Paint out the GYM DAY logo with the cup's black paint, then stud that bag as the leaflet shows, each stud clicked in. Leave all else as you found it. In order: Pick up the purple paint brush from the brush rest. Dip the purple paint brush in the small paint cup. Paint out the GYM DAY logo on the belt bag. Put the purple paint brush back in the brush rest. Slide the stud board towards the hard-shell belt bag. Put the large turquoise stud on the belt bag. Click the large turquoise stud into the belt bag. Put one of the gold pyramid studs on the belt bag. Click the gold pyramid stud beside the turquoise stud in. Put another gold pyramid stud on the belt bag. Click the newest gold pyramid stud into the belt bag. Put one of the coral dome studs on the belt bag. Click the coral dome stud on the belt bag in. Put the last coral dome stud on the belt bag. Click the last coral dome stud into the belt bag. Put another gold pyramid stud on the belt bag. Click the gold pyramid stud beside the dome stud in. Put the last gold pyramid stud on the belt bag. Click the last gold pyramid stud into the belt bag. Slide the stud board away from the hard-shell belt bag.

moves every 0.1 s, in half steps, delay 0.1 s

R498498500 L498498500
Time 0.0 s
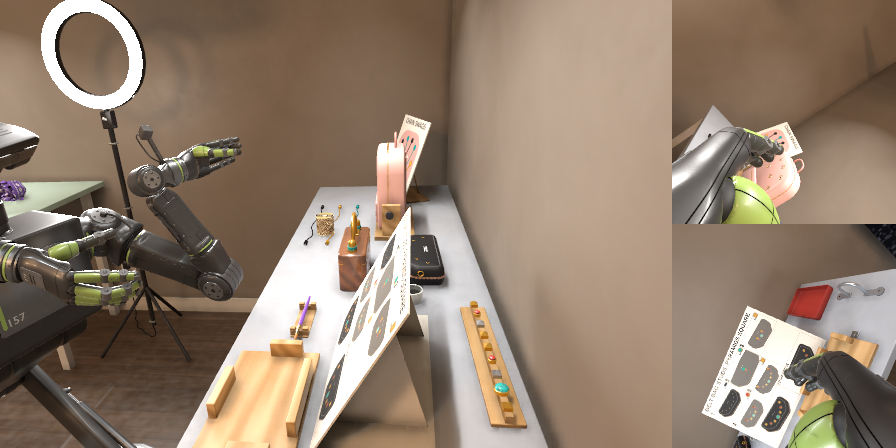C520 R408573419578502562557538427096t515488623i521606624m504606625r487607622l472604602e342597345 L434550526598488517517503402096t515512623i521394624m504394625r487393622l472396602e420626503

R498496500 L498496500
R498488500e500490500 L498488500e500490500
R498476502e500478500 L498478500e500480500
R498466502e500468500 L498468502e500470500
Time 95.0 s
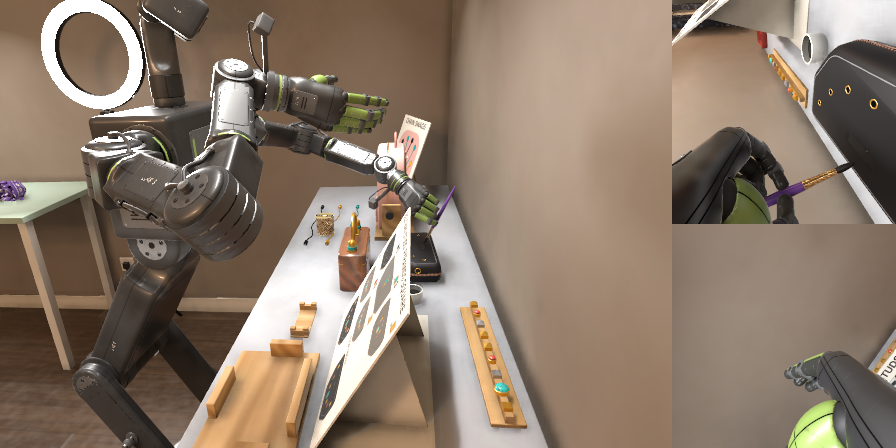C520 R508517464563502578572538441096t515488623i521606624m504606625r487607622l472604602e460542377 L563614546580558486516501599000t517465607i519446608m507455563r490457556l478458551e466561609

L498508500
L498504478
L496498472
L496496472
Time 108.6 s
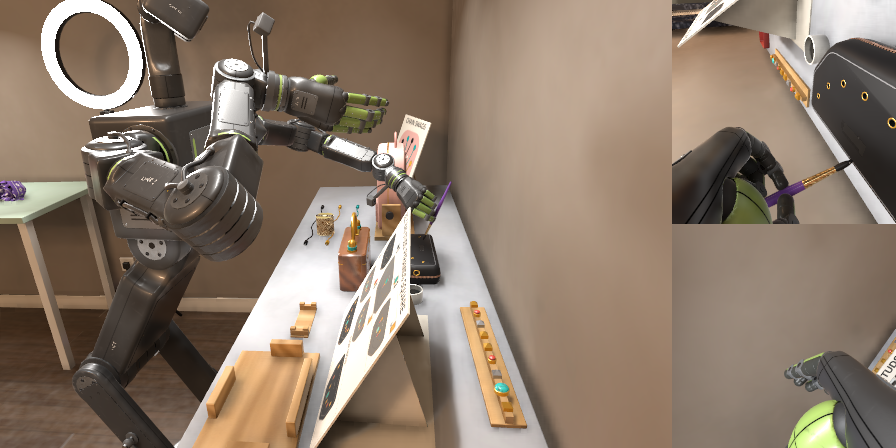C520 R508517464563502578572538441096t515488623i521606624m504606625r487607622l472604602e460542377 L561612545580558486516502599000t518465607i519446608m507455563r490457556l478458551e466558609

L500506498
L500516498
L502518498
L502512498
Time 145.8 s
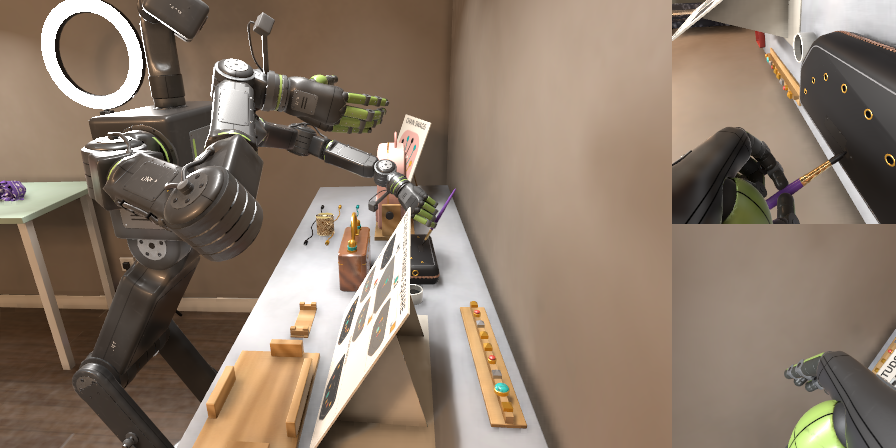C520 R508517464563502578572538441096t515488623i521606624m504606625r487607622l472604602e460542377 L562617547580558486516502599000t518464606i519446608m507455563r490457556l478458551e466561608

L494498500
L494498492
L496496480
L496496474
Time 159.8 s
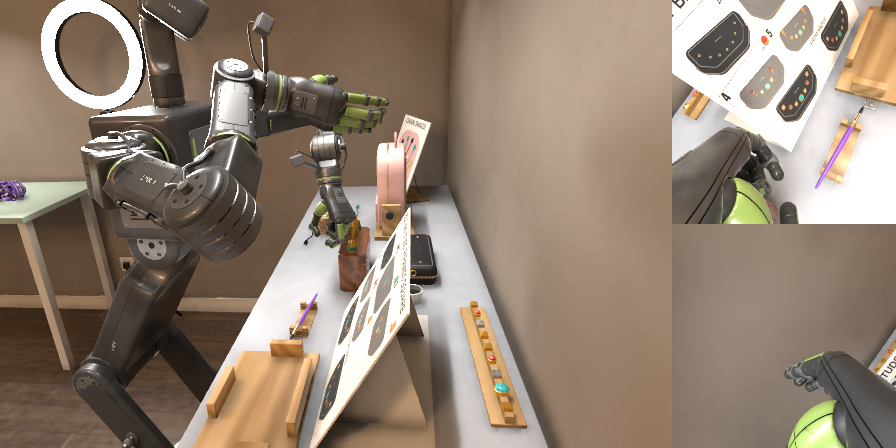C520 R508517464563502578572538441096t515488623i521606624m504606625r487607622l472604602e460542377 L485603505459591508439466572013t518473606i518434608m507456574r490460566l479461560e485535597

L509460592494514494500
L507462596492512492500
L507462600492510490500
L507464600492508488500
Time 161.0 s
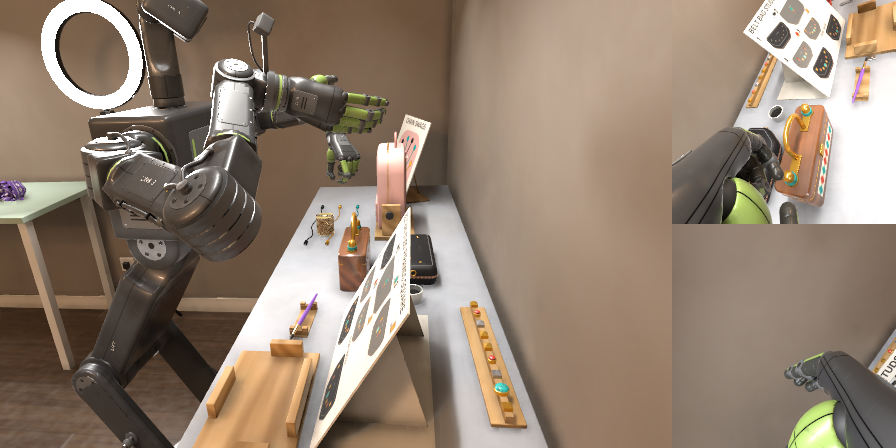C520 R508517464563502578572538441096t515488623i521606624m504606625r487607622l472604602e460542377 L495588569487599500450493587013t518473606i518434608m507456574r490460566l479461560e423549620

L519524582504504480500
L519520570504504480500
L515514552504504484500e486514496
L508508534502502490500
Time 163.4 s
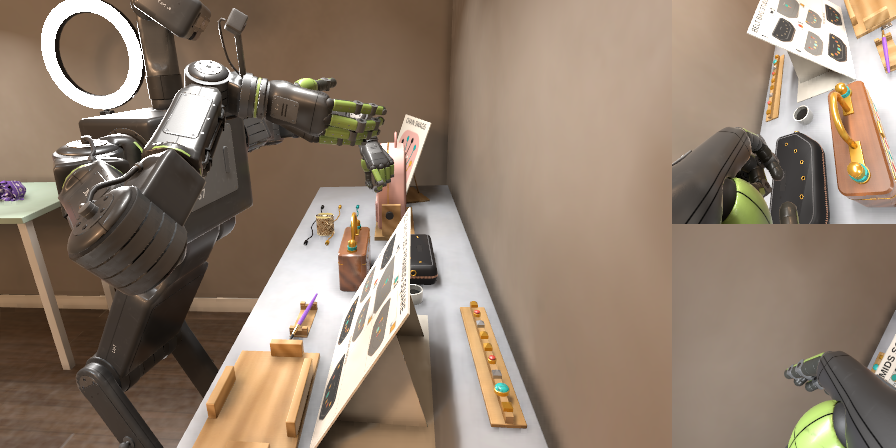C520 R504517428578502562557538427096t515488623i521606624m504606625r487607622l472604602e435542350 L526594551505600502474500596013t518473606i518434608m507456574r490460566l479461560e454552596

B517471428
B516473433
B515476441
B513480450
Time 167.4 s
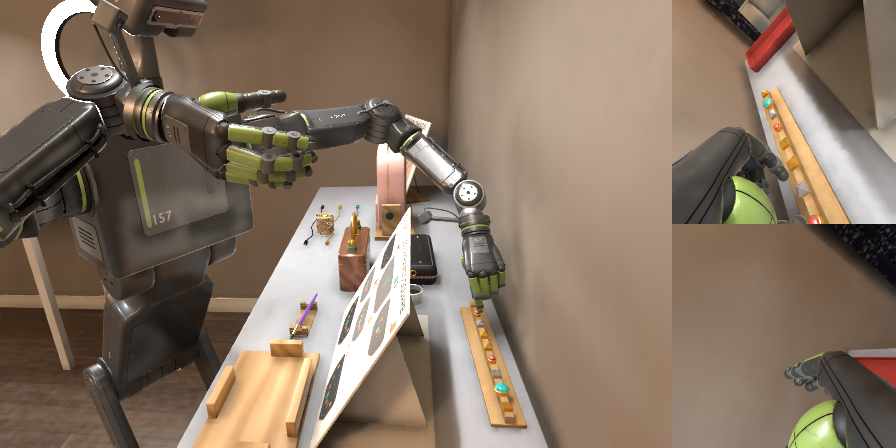C520 R485517381594502535531538413096t515488623i521606624m504606625r487607622l472604602e400542330 L566628457512599499513499599024t515481624i515428625m506456574r490460566l479461559e526538527

L491502400
L487500400
L487500400t500501500
L487500400
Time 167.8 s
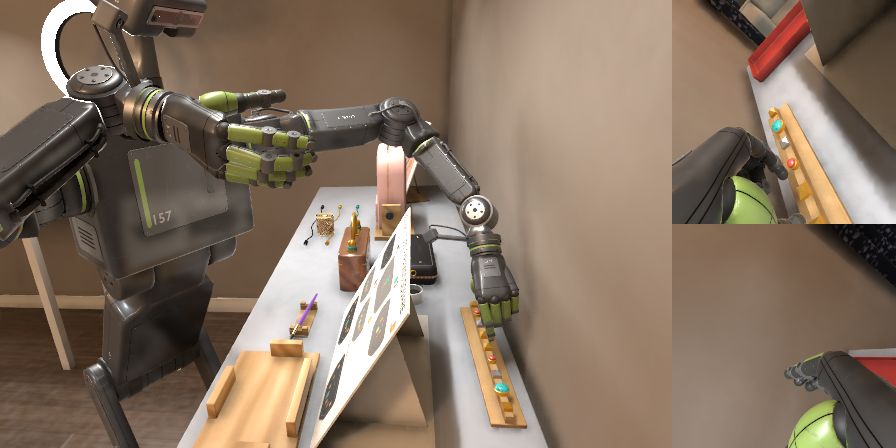C520 R485517381594502535531538413096t515488623i521606624m504606625r487607622l472604602e400542330 L564629435512599499513499599023t515479624i515427625m506456574r490460566l478461560e533538510

L487502402
R496498500 L489502414
L489500428
L491498448
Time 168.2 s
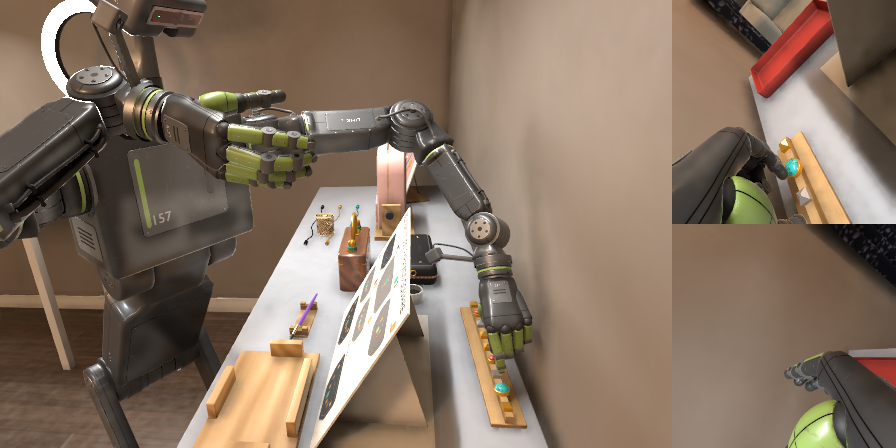C520 R485517380594502535531538413096t515488623i521606624m504606625r487607622l472604602e400542330 L562631417512599499513499599023t515480624i515427625m506456574r490460566l478461560e536538497

L494496466
L496496484
Re498502502 L498498496e500522506
L498498500e500522508
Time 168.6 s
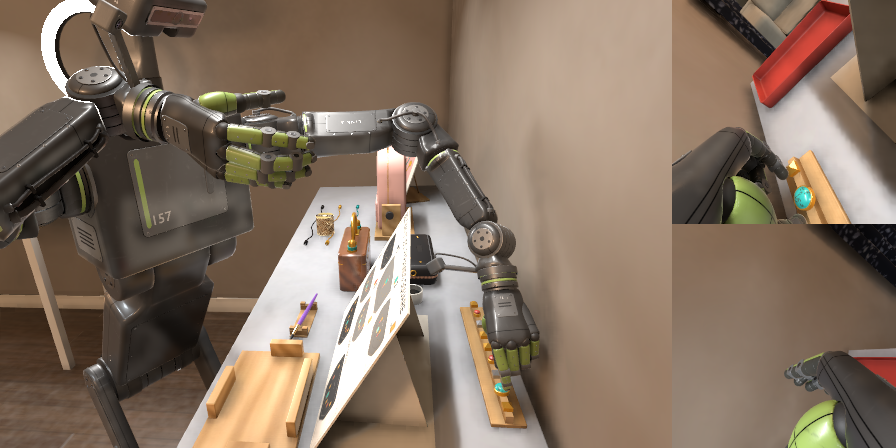C520 R485517381594502535532538413096t515488623i521606624m504606625r487607622l472604602e400541330 L561631409512599499513500599023t515480624i515427625m506456574r490460566l478461560e536538490

hold
hold
Lt500496500i500503500
hold
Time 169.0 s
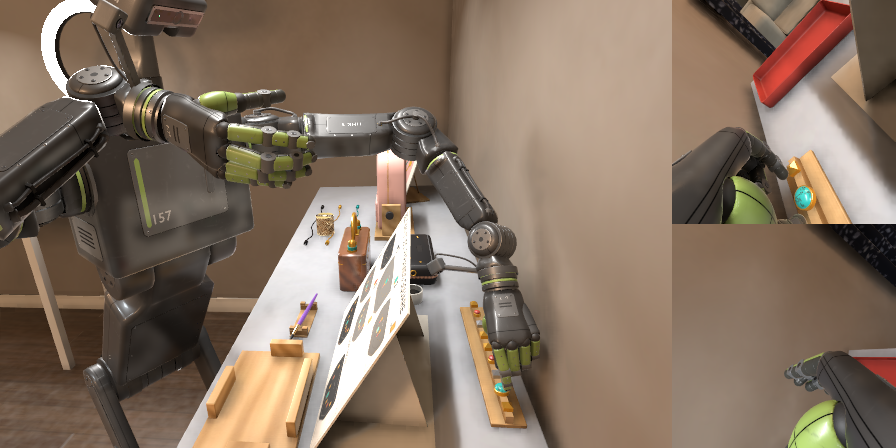C520 R485517381594502535532538413096t515488623i521606624m504606625r487607622l472604602e400541330 L561631409512599499513500599023t515480624i515427625m506456574r490460566l478461560e536541491

Li500503500
Lt500497500i500503500m500500499r500500499l501500499
Lt500500501i500501500m500501500
Lt500497500i500503500
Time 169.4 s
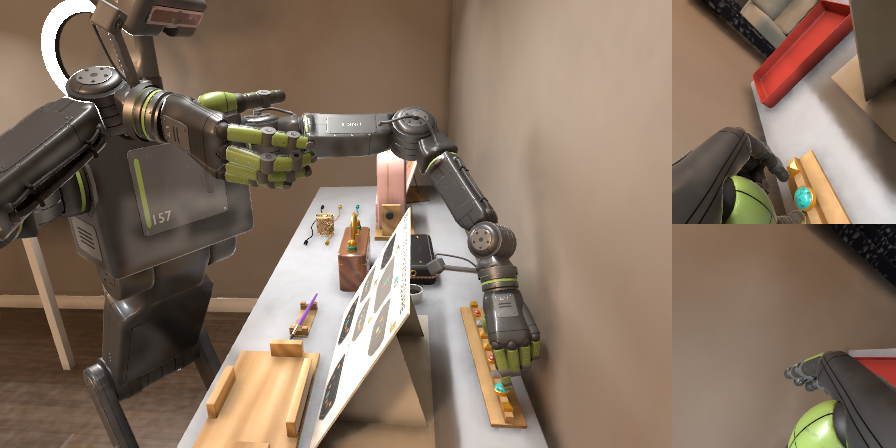C520 R485517381594502535532538413096t515488623i521606624m504606625r487607622l472604602e400541330 L561631409512599499513500599018t515476624i515430625m506456574r490460566l479461560e536541491

L496498500t500501500i500499500m500500501
L496508500i499500501r500500501
L494518500
L494518500
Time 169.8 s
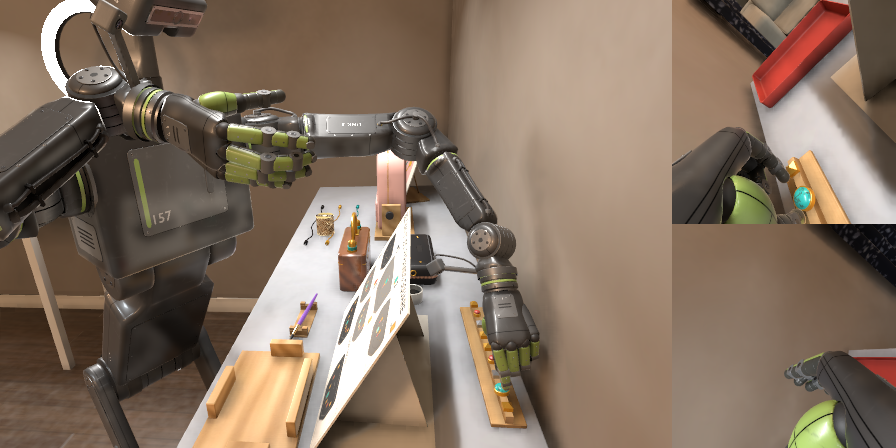C520 R485517381594502535532538413096t515488623i521606624m504606625r487607622l472604602e400541330 L561632409512599499513500599017t515475624i515430625m506457574r490460566l479461559e536541491

L496514500
L498512500
L498510500i500500499
L498504500
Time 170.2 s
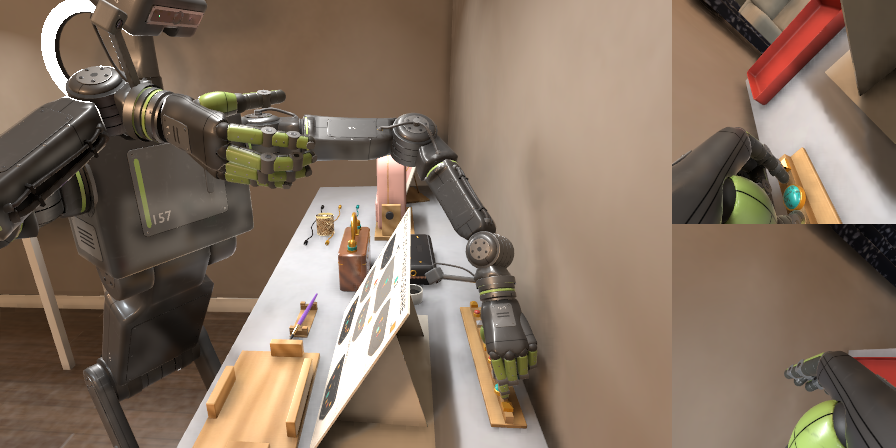C520 R485517381594502535532538413096t515488623i521606624m504606625r487607622l472604602e400541330 L560636409512599499513500599018t515476624i515430626m506457575r490460566l479461559e536544490

hold
hold
hold
L498502502t500499500
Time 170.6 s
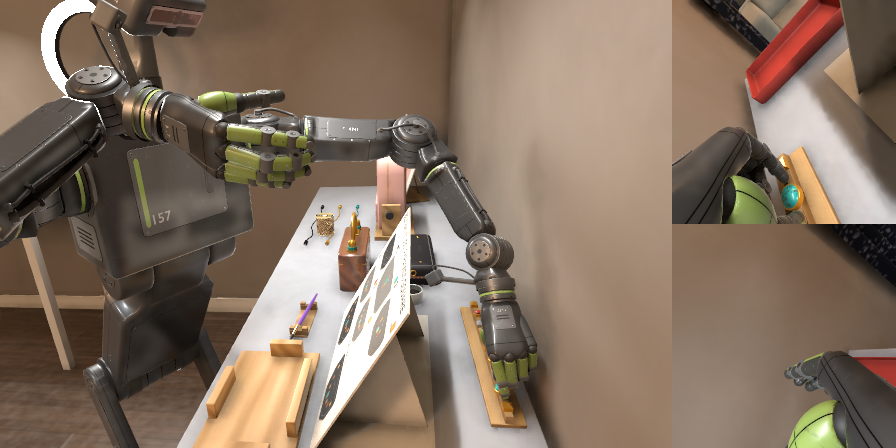C520 R485517381594502535532538413096t515488623i521606624m504606625r487607622l472604602e400541330 L560636409512599499513500599018t515476624i515431625m506456575r490460566l479461559e536545490

L498504502
hold
L496504500
hold
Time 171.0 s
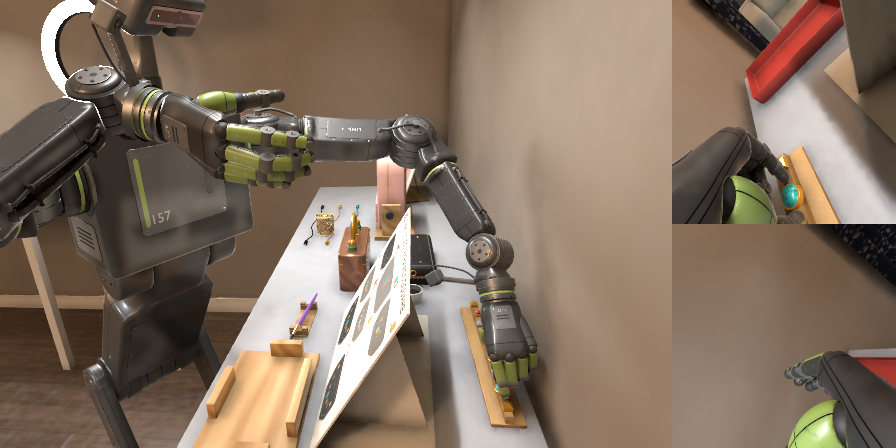C520 R485517381594502535532538413096t515488623i521606624m504606625r487607622l472604602e400541330 L560636409512599499513500599018t515476624i515430625m506456575r490460566l479461559e536545490

hold
Lt500495500i500504500
hold
Li500504500
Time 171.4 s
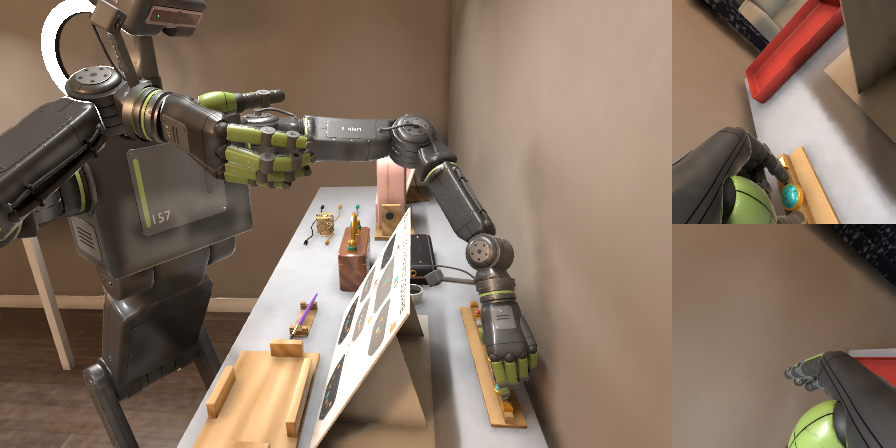C520 R485517381594502535532538413096t515488623i521606624m504606625r487607622l472604602e400542330 L560636409513599499513499599017t515476625i515432625m506456575r490460566l479461559e536545490

Lt500494500i500504500
Lt500494500i500499500
Lt500493499i500499500
Lt500492499
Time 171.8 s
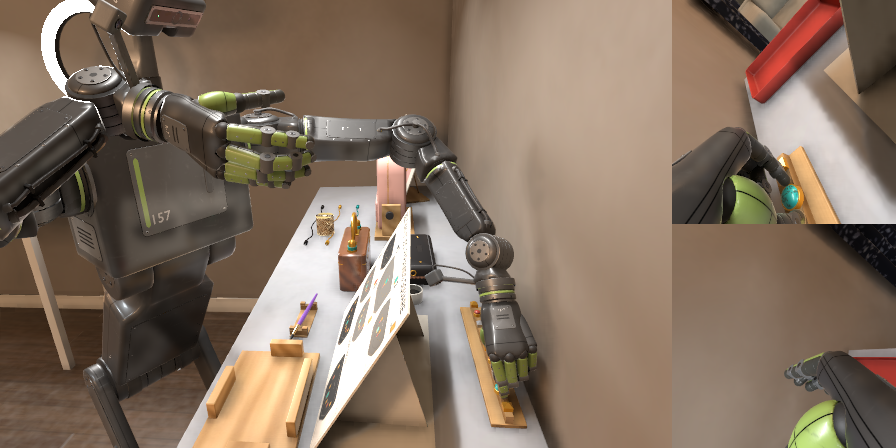C520 R485517381594502535532538413096t515488623i521606624m504606625r487607622l472604602e400542330 L560636409513599499513499599014t514474625i515434625m506456575r490460566l479461559e536545490

hold
hold
Lt501498499
Lt502494499i501505499m500500499r500500499
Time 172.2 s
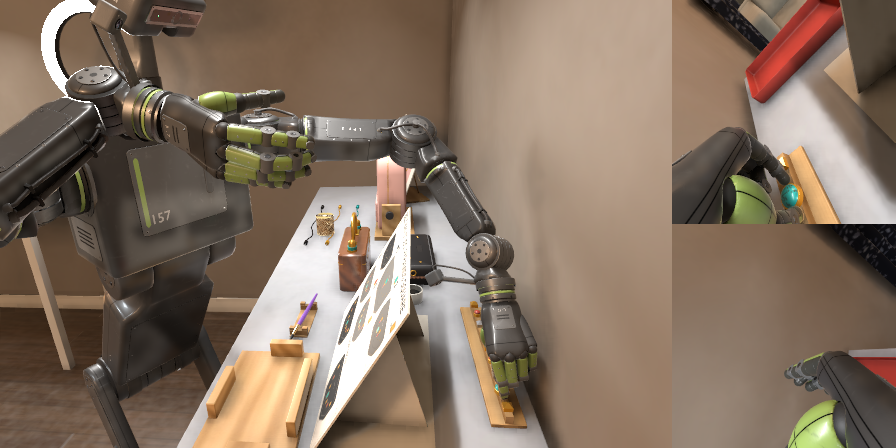C520 R485517381594502535532538413096t515488623i521606624m504606625r487607622l472604602e400542330 L560636409513599499513499599012t514471625i515433625m506456575r490460566l479461559e536545490

Lt502490498i501509498m500500497r500500497l500500498
L496502502t502486496i501511497
L496492502t502491498i501505499m500500497r500500497l501500497
L496480500i501505499m500500497r500500497
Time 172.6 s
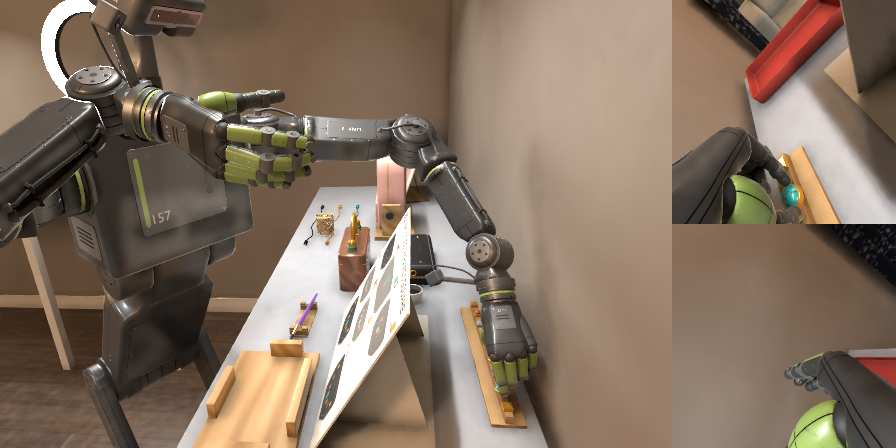C520 R485517381594502535532538413096t515488623i521606624m504606625r487607622l472604602e400542330 L560636409513599499513499599009t514470624i515435625m507456572r490460564l479461557e536544490

L496472500t501494499i501505499m500500497r500500497l500500498
L496472502m500500497l500499498
L498480502t500498500i500502500m500500497r500499498
Lt499501501i499499501m500500506r500500505l500500505
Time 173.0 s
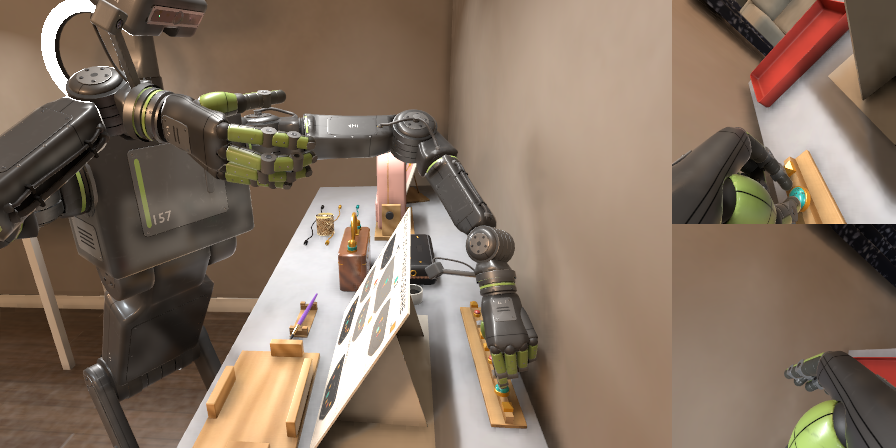C520 R485517380594502535532538413096t515488623i521606624m504606625r487607622l472604602e400541330 L560631409512599499513500599000t516463623i516441624m507456568r490460561l479460554e536541492

Lt499500501i499500501r500500506
Lt500499501i500501501l500501504
L496498500t500497501i500503501
Lt500496500i500504500
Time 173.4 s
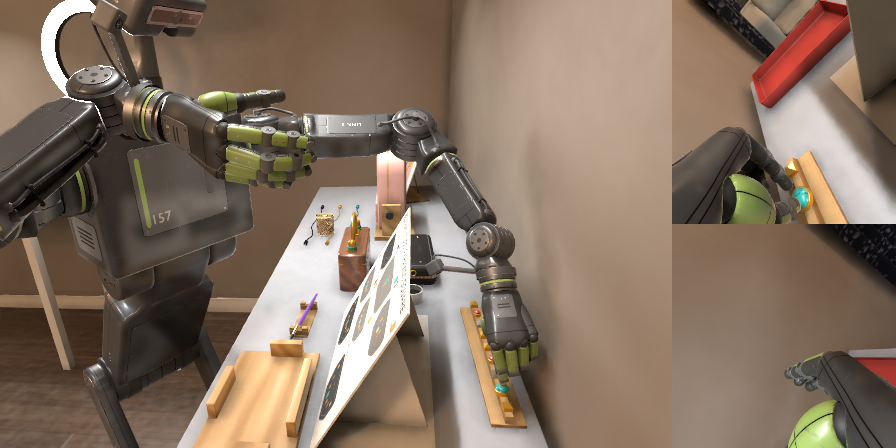C520 R485517381594502535532538413096t515488623i521606624m504606625r487607622l472604602e400541330 L560631409512599499513500599000t515462624i516441625m507456574r490460566l479461560e536541492

Lt500495500i501505500
Lt500499500i500503500
L498492514t500515500i499488500
L500486534
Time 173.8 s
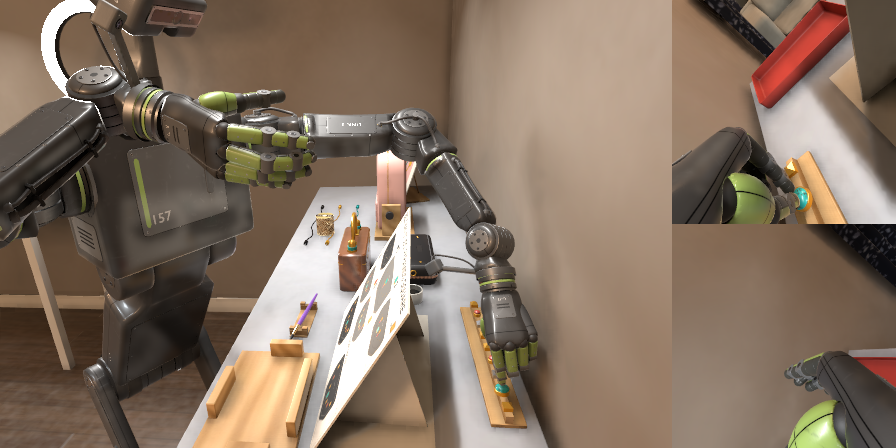C520 R485517381594502535532538413096t515488623i521606624m504606625r487607622l472604602e400541330 L560631409512599499513500599000t515459625i516445626m507456575r490460566l479461560e536541492

L505484558
L507488580
L507492594i500499500
L507494602e479500580
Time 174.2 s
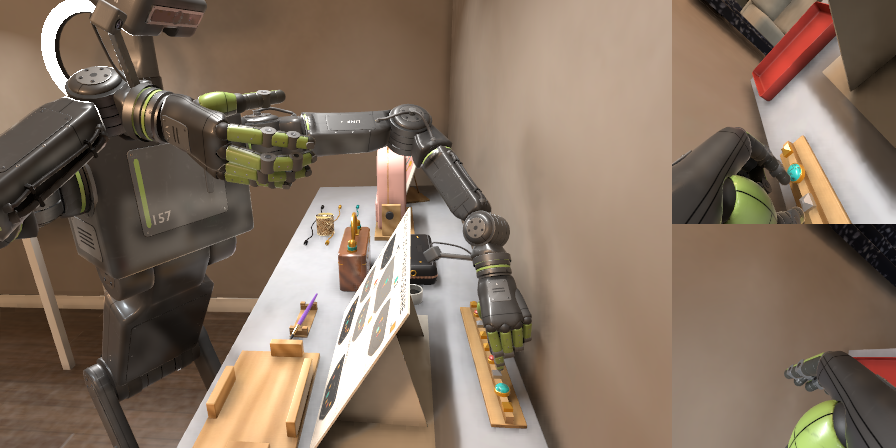C520 R485517380594502535532538413096t515488623i521606624m504606625r487607622l472604602e400541330 L562629420513599499513500599014t515473624i515433626m507456575r490460566l479461560e535540503

L507496604
L507496604
L507496602500498500500
L505498600500496502500
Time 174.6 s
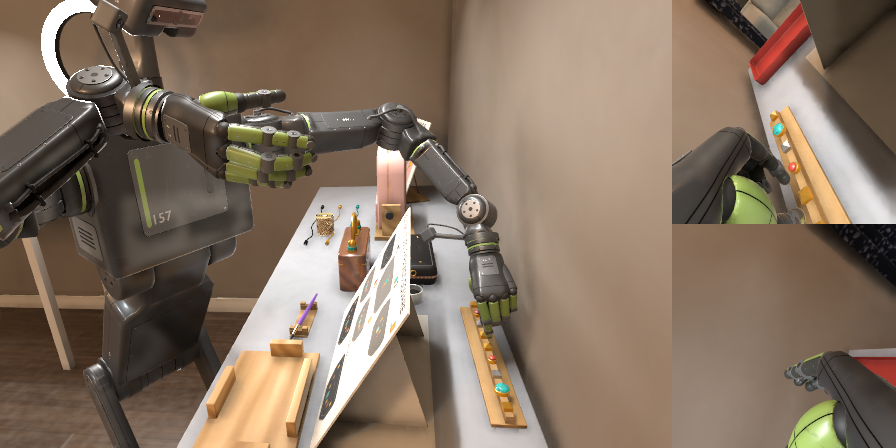C520 R485517381594502535532538413096t515488623i521606624m504606625r487607622l472604602e400542330 L564628446513599498513500599014t515474624i515433626m507456575r490460566l479461560e526542526

L503498592500492504500
L501500586502484504500
L499500576502478508500
L497502568500472510500
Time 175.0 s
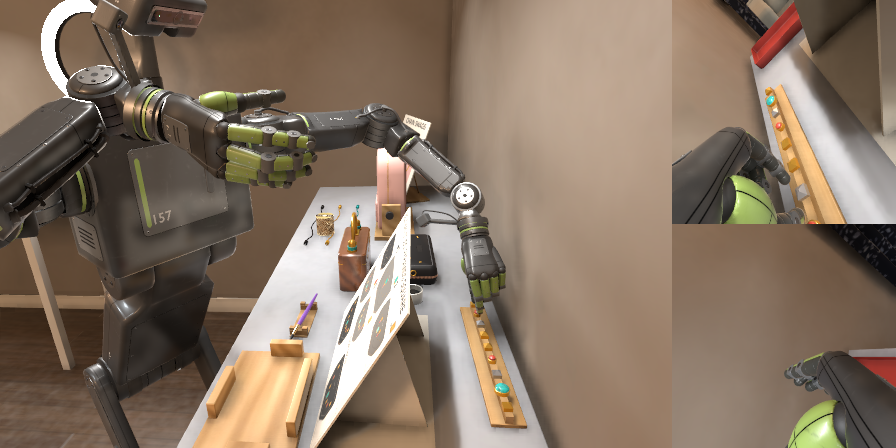C520 R485517381594502535532538413096t515488623i521606624m504606625r487607622l472604602e399542330 L565628464510599499506500600014t515474624i515433626m507456575r490460566l479461560e520542535

L495504564500468510500
L493506560500464510500
L493508550500464510500
L495512540500464510500
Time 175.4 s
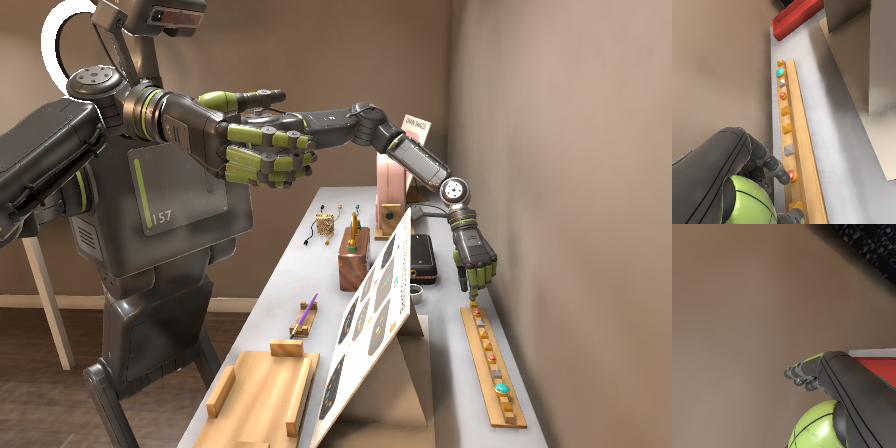C520 R485517381594502535532538413096t515488623i521606624m504606625r487607622l472604602e399542330 L564630479502600501478499598014t515474624i515433626m507456575r490460566l479461560e511542545

L494518526502464508500
L496524516502464506500
L498526504500464506500
L498526498500462504500
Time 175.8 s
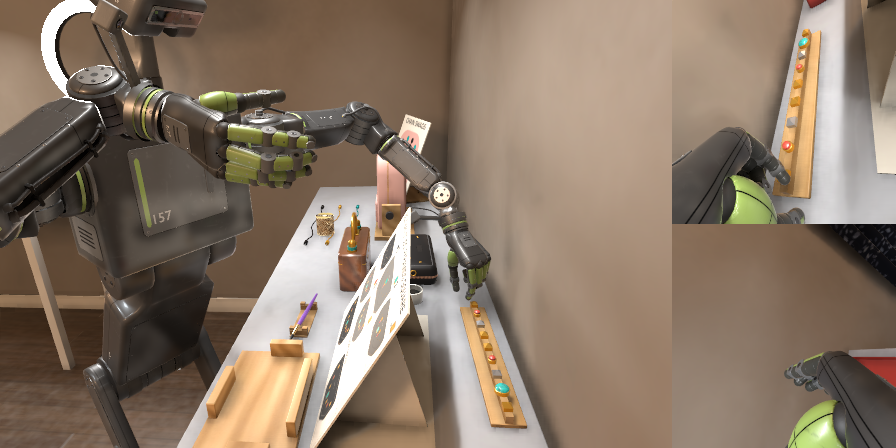C520 R485517381594502535532538413096t515488623i521606624m504606625r487607622l472604602e399542330 L564634484496600502456497590014t515474624i515433626m507456575r490460566l479461560e510542547

L498520492500462504500
L502516490496464504500
L506510488492464504500i499493501
L510504488490464506500i498489502
